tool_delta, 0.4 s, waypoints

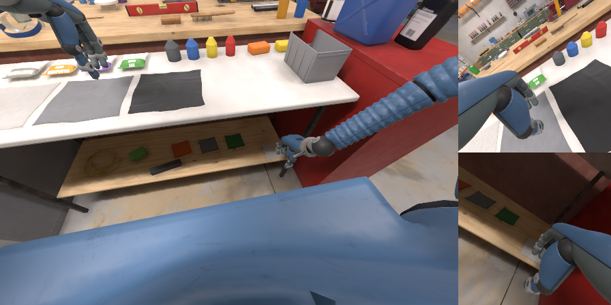R 323 754 500, 1 100 -2, -16 2 99, 76, tips 26 24 198, 37 126 200, 7 126 200, -22 126 194. L -461 254 552, 0 100 0, 19 0 -98, 48, tips 27 -38 198, 37 -111 199, 7 -112 199, -22 -113 194. Camera 1171, 0 81 58, 100 0 0

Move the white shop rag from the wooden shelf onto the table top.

R505536538498500502501t500500500i500500500m500500500r500500500 L500500500500500500500t500500500i500500500m500501500r500500500
